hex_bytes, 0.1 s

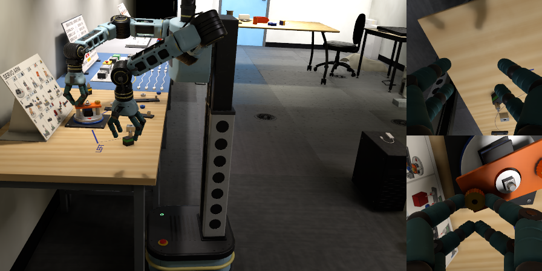R -525 573 1747, -1 100 -8, 100 1 -2, 19, tips 18 -17 131, 19 18 132, -19 7 128, -19 -6 127. L -230 538 1332, 4 98 17, -97 0 23, 54, tips 19 35 131, 19 -35 131, -19 -35 131, -19 35 131. Base. Camera 674, 2 37 93, 100 -6 0

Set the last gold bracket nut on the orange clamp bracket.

80B7D4801838801A92F68800800800800800800800800800800800800800800800800800800837800800800800800800800800800800800800800800800
